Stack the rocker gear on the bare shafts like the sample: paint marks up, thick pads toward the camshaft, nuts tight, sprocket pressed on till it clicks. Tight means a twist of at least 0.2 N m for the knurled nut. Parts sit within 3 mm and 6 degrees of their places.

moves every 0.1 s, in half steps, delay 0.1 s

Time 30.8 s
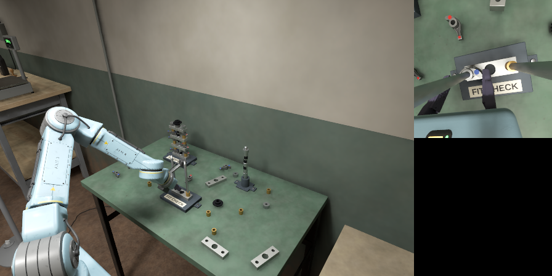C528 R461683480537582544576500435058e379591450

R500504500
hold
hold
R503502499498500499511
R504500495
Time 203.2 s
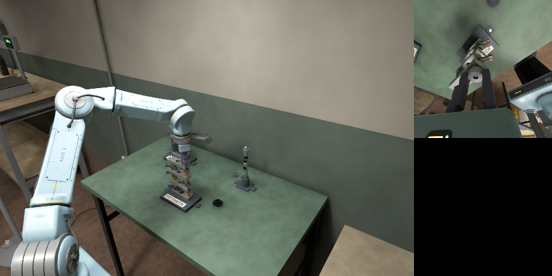C528 R471644470500600500510500401025e398571440

R489502504502598501500
R489502504500596500500
R490502507499598502500e485518513
R492502507499598502500
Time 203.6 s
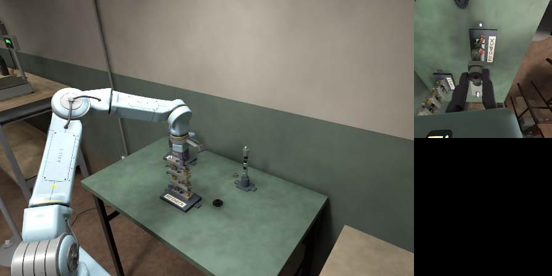C528 R469644470500600500440500420025e395574442

R494502508499596502500
R495502511499598502500
R498502510499596502500
R499502511499596502500
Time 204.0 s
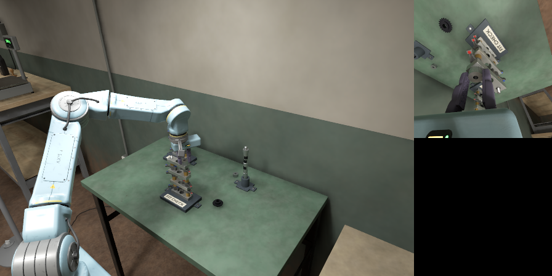C528 R468644472500600500402500481024e393576443

R501502512499594502500e494524517
R502502510501594503500e496526518
R503504508502572501500
R501504503500534500500
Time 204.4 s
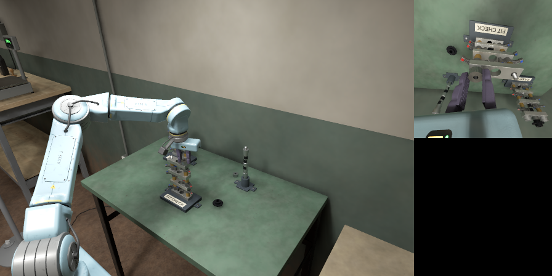C528 R468644474500600500413500549024e392580446

hold
hold
R497502501499496502510
R495502502499486502508
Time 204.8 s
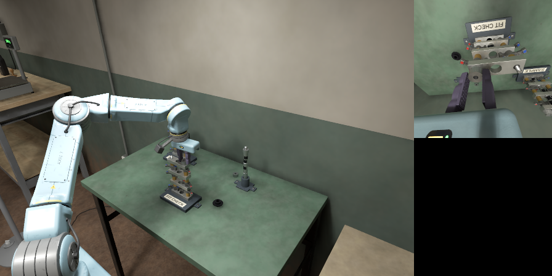C528 R468644474500600500417500556025e393580446

R495502497500454500500e503482488
R495500491501424498500e510462474
R498498486501408498500e510464474
R500498487501406498500e508476484
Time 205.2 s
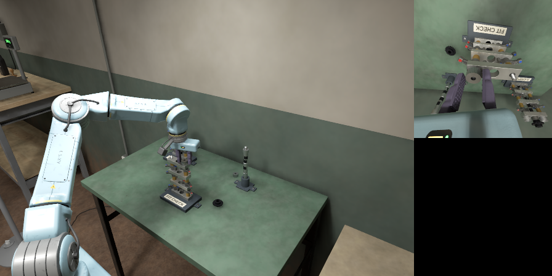C528 R467645473500600500402500518033e394574442

R501500489499406497500
R505500489499406497500
R506500487500402500500
R507500490500402500500
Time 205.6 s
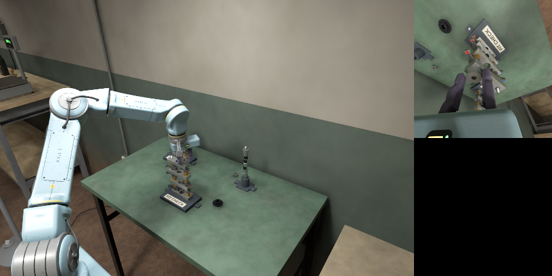C528 R468645471500600500414500448033e396571439

R509500491501404498500
R511500494501402498500
R513498495501402498500
R514500498501402498500
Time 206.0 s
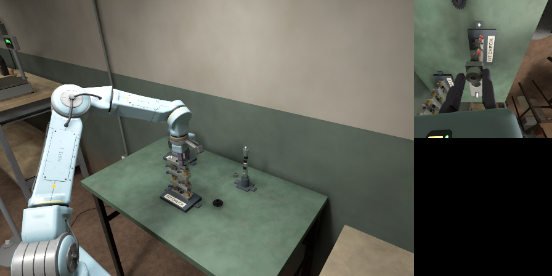C528 R470645469500600500471500404033e400567436

R513500501501398498500
R514500504501398498500
R511500505499396497500
R512500508498396499500e520496494
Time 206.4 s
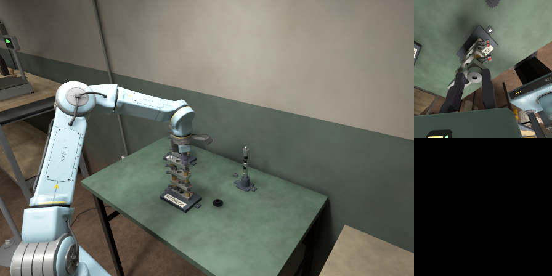C528 R473645469500600500547500411033e405565434

R508498511500394500500e521496492
R508500511500392500500
R505498513501392498500
R502500514501394498500
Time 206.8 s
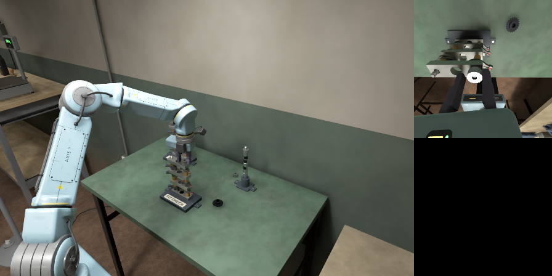C528 R475645472500600500596500473033e410564432

R499500513501392498500
R496500514501390498500
R492500512498390499500
R490500511499388497500
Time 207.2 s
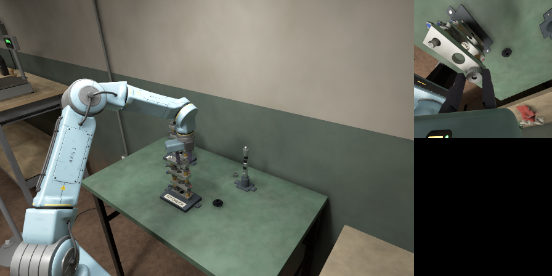C528 R474645475500600500585500552033e414562429

R489498510501388498500
R486498507500388500500
R487500505501386498500
R487500500501386498500
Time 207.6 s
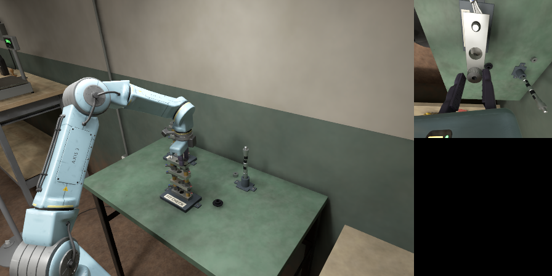C528 R472645476499600500517500599033e417559425

R486500496499390497500
R487500494499396497500
R489500495500426500500
R496500498500470500500
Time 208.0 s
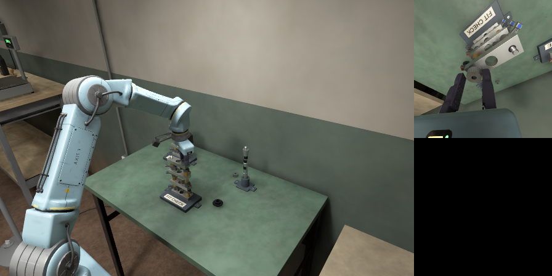C528 R469645476500600500441500581033e420557421

hold
hold
R504500497500504500468
R504500495500514500500
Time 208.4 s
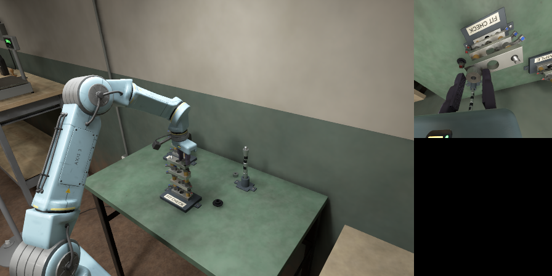C528 R469645476500600500436500577032e420556421

R507500499500550500500
R507500503500588500500
R510500502501606503500
R511500501501610503500
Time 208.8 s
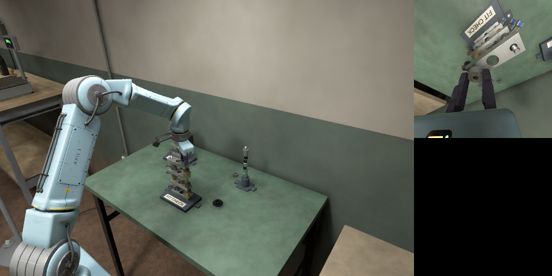C528 R470645476500600500477500597025e418558424

R512500499499612502500e480514524
R511500496499614502500e478514523
R510500493501614503500e480514519
R509500491501610503500
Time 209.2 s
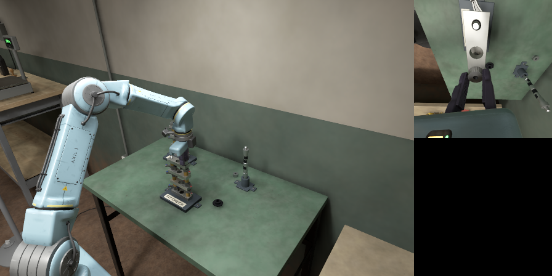C528 R473645475500600500558500581025e414561428

R505500489499608502500
R503500488499608502500
R501500489499608502500
R499500488501608503500
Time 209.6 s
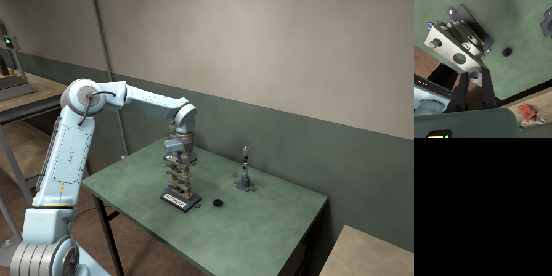C528 R474645473500600500599500512025e410563431

R496502489501606503500
R494502489501606503500
R493502492501606503500
R492502494501602503500
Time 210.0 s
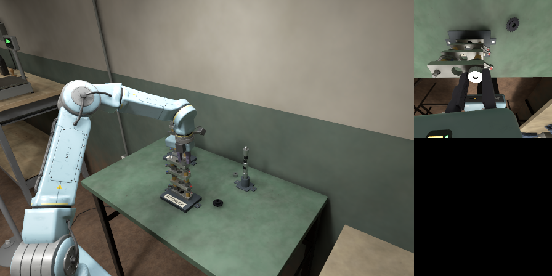C528 R473645471500600500577500436025e405565434

R489502495501602503500e474518519
R488502497501602503500e472520522
R489502499499600502500e477516516
R488502501499600502500e481514511
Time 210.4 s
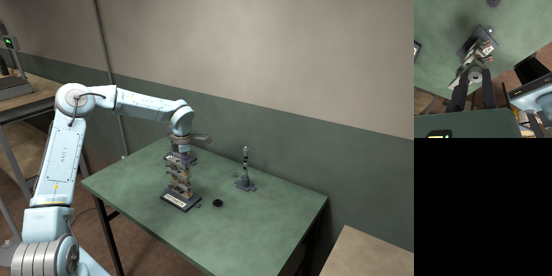C528 R471645469500600500510500401025e400568437

R490502502501598503500e481514511
R491502505501598503500
R490502507499598502500
R492502507499598502500
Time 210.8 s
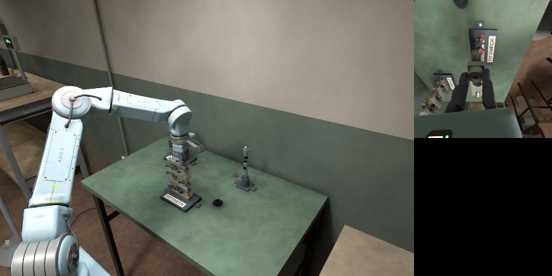C528 R469645470500600500440500420025e396571440

R494502508499596502500
R496502509499598502500
R498502510499596502500
R499502511499594502500e489532524
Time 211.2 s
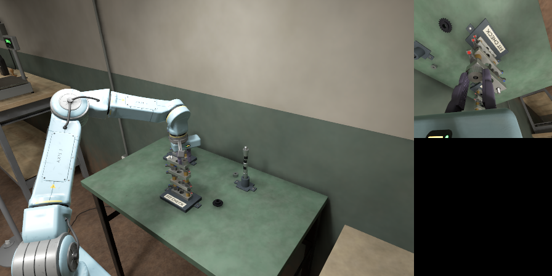C528 R468645472500600500402500481025e394574442

R502502510499594502500e486542529
R504502511499592502500e494532522
R504502506499572502500e501518512
R503502504500534500500
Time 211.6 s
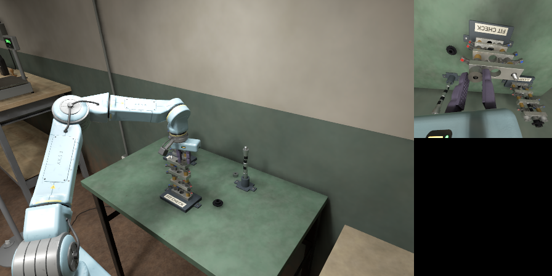C528 R468645474500600500412500548025e392580446

hold
hold
R497504501502496501510
R495504502502488501508
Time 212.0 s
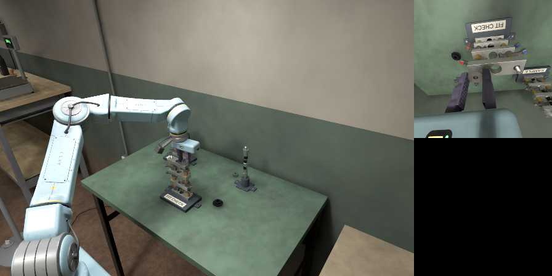C528 R468645474500600500417500555025e392581446

R495504497500456500500
R495500491500422500500e507472481
R497498488500408500500e513458473
R500498487501408498500e510468478
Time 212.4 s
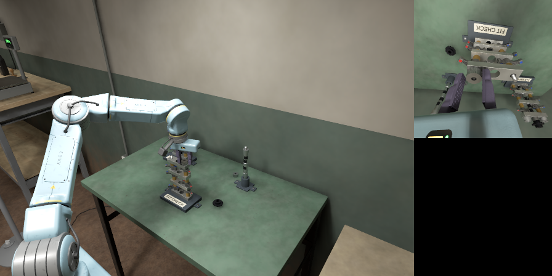C528 R467645473499600500402499518033e394576443

R501500487499406497500
R503500488499408497500
R505500489501408498500
R507500490501404498500
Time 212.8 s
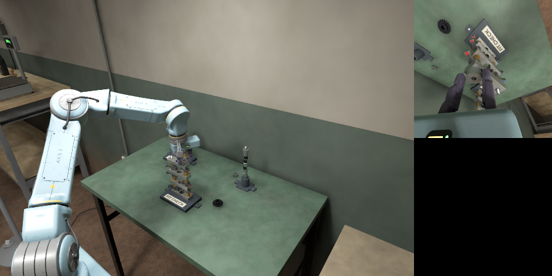C528 R468645471500600500414500449033e395572440

R510500493501404498500
R511498494500404500500
R513500495500402500500
R512500497501402498500
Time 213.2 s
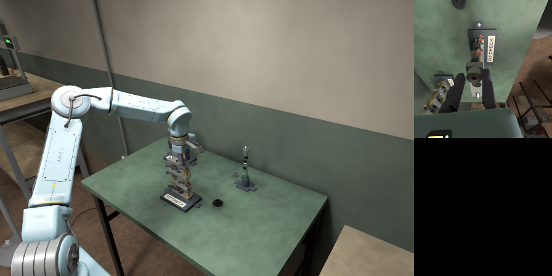C528 R470645469499600500470500405033e399569438

R513500500501400498500e516494494
R513500501501400498500
R513500506501400498500
R512498508501398498500
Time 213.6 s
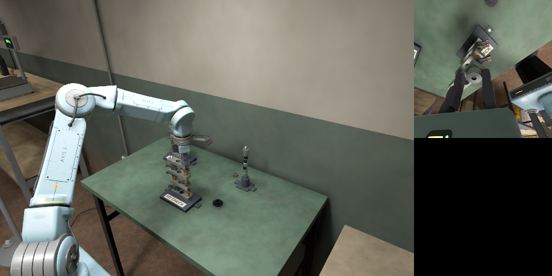C528 R473645469500600500544500410033e404567436

R508500511501396498500
R506500511499394497500
R506498511499394497500
R502500514500394500500
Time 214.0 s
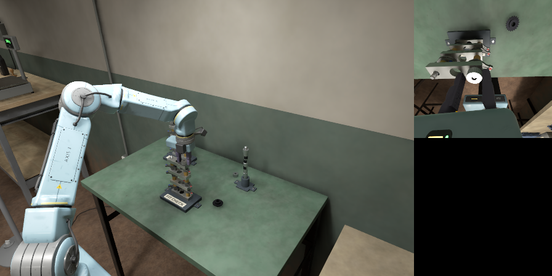C528 R474645471500600500595500469033e408565433

R500500513500394500500
R498500514501394498500
R494498513501394498500
R491500509501394498500
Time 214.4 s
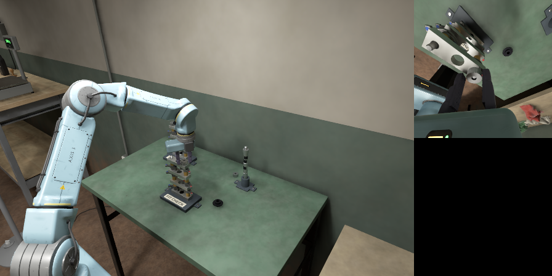C528 R474645475500600500588500548033e413563431

R489500508501394498500
R488500507499394497500
R487500505499394497500
R486500502501394498500
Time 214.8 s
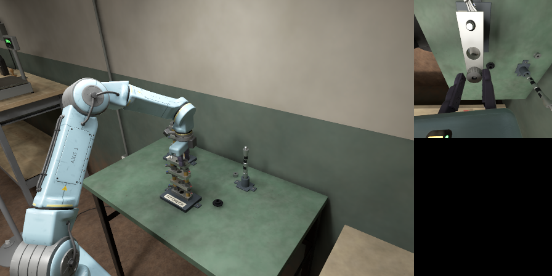C528 R472645476500600500526500597033e415560427

R486498498501394498500
R486500496499394497500e508488484
R488500497499404497500e507490486
R493500497500442500500e505494489
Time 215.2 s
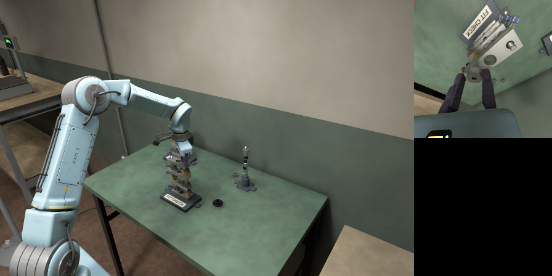C528 R469645476500600500449500586033e418557423

R499500497500482500500
hold
hold
R502498496500504500467
